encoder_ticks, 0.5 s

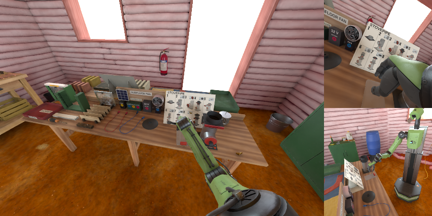R joints 18 28 95 -73 49, 592 -398 142, 24 -1 -97, 68 -71 18, 31, tips 15 23 124, 23 68 125, 6 69 125, -10 40 66. Torso joints 721. Base. Head -26 36. Camera 129 -38 732, 73 -35 -59, -43 -90 0
2254,2366,3124,1215,2608,31,15,23,124,23,68,125,6,69,125,-10,40,66,721,0,0,2048,1756,2459

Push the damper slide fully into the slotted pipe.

2103,2399,3164,1299,2555,30,15,24,124,23,68,125,6,69,125,-10,40,66,721,0,0,2048,1756,2459
